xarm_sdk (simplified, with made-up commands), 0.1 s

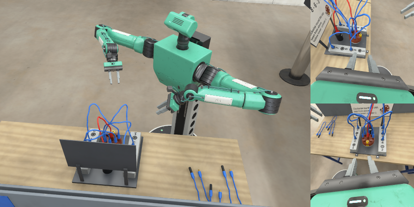R 465 -181 315, 43 60 -67, 81 -59 0, 34. L 465 180 318, 42 -60 -68, -82 -58 0, 34. Base. Camera 1227 789 1219, -58 -48 -66, -67 74 4
right.set_servo_cartesian([464.5, -181.4, 314.7, 179.7, -47.7, 54.3])
right.set_gripper_position(261)
left.set_servo_cartesian([464.5, 180.1, 317.9, 179.6, -47.4, -54.5])
left.set_gripper_position(265)
base.move(0.0, 0.0, 0.0)

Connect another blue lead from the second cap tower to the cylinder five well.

right.set_servo_cartesian([466.2, -182.8, 313.8, 179.9, -47.7, 54.3])
left.set_servo_cartesian([466.1, 178.7, 317.5, 179.7, -47.3, -54.5])
base.move(-0.6, 23.4, -2.2)
